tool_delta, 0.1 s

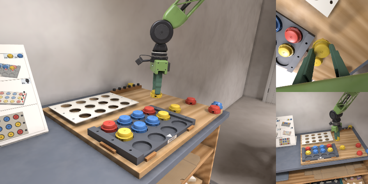R 88 212 748, 0 100 0, -13 0 99, 36. Base. Camera 301, 1 28 96, 100 -5 0

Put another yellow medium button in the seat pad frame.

R512447501500500500491 B500500500
